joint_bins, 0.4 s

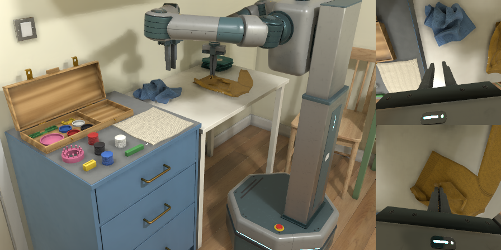R joints 84 31 -101 104 -99 76 -39, 578 -124 821, 1 2 -100, -92 -39 -1, 3. L joints 99 54 -98 116 94 -88 62, 538 287 972, 0 1 -100, 0 -100 -1, 26. Torso joints 690. Base. Camera -596 1575 1548, 55 -69 -46, -78 -63 1

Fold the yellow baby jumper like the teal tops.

121 113 129 108 126 128 160 2 128 128 128 128 128 128 128 51 128 128 128 128
